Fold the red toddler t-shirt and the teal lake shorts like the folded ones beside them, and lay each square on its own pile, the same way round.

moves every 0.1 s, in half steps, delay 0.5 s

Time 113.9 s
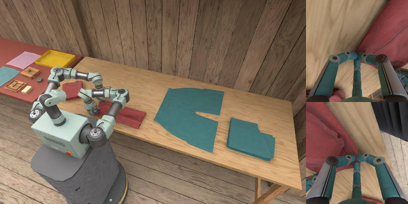C547 R373806500502600507401504484002t500489644i507504642m493504642e441747488 L385804534499600496563497422007t500513644i509495643m491495644e318728530

L500510498
L500510498
hold
L500502498
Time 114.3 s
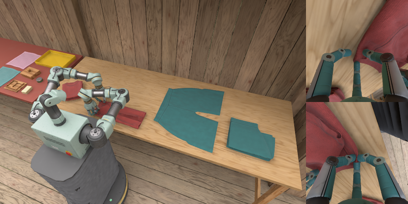C547 R373806500502600507401504484002t500489644i507504642m493504642e441747488 L386803533499600498563499422033t500525647i521488646m479487647e318727529

hold
hold
L501500496
L501502496
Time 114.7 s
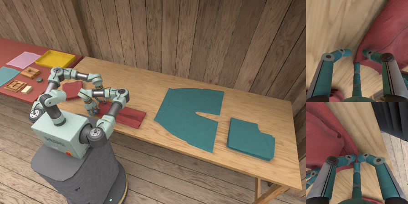C547 R373806500502600507401504484002t500489644i507504642m493504642e441747488 L386805533499600498563499422034t500525647i522487646m479487647e319728530

L500504498
L500504498
Lt500501500
L500502498
hold
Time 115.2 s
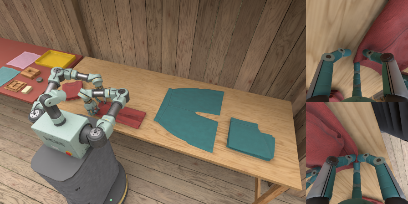C547 R373806500502600507401504484002t500489644i507504642m493504642e441747488 L386805533499600498563499422034t500525647i522487646m479487647e319729530

L500502498t500502501m499501500
Lt500498500i496502499m504503499
L500504498t500492497i488507495m512507495
Lt500486494i481511490m519511490
Lt500486494i483510491m517510491
Lt500488495i486508492m514509492
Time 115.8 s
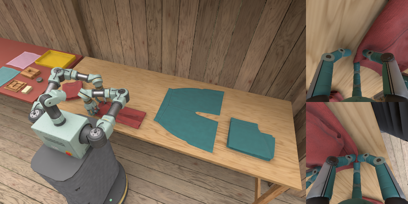C547 R373806500502600507401504484002t500489644i507504642m493504642e441747488 L386806533499600498563499422033t500524646i522487646m479487647e319729530

Lt500493498i492504497m509505496
Lt500495499i494502499m507503498
L500500498t500497500i497500500m504501499
L500502498t500499501i500499501m501500501
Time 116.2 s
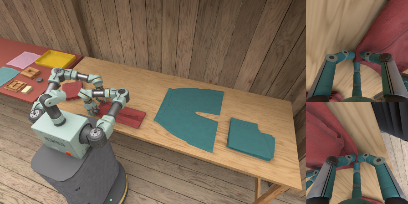C547 R373806500502600507401503484002t500489644i507504642m493504642e441747488 L386807533499600498563499422008t500515642i509495641m491495641e319729530

Lt500501501i501498501m500499501
Lt500502502i503498502m498499502
Li503498502m498498502
Lt500503502m497499502
L498504498t500504502i503498502m496498502
Lt500503502i502499501m499499501
L498502498t500500501i497502499m503502499
L500502498500500500500t500496499i492505496m508505496
